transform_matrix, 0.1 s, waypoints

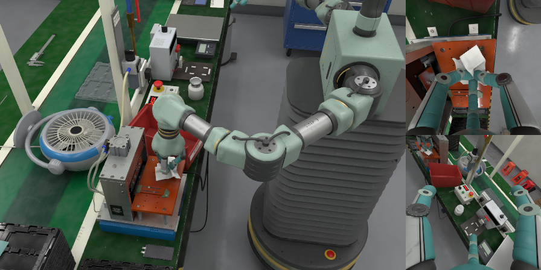R 446 -296 407, 67 57 -48, 60 -79 -9, 142, tips 0 -82 147, 71 41 147, -71 41 147. L 568 353 153, 7 1 -100, -90 -44 -6, 1, tips 0 8 144, 7 -4 142, -7 -5 142. Camera 363 1104 1061, 9 -70 -71, -99 -14 1
right matrix: 0.432 0.605 0.669 0.446 0.231 -0.791 0.566 -0.296 0.872 -0.090 -0.482 0.407; gripper: 0.142; thumb: 0.000 -0.082 0.147; index: 0.071 0.041 0.147; middle: -0.071 0.041 0.147
left matrix: 0.436 -0.898 0.065 0.568 -0.900 -0.436 0.014 0.353 0.016 -0.065 -0.998 0.153; gripper: 0.001; thumb: 0.000 0.008 0.144; index: 0.007 -0.004 0.142; middle: -0.007 -0.005 0.142

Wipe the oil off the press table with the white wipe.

right matrix: 0.426 0.617 0.661 0.446 0.238 -0.782 0.576 -0.297 0.873 -0.088 -0.480 0.406
left matrix: 0.435 -0.898 0.068 0.568 -0.900 -0.435 0.015 0.353 0.016 -0.068 -0.998 0.143; gripper: 0.007; thumb: 0.000 -0.008 0.134; index: -0.011 0.006 0.129; middle: 0.011 0.006 0.130
